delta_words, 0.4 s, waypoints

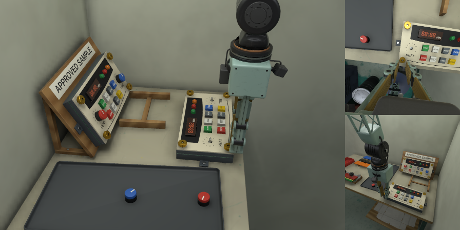R 167 539 690, -1 100 1, 12 -1 99, 26. Base. Camera 604, 0 56 83, 100 0 0

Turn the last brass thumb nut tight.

R left 36 near 3 tipright 1 B500500500
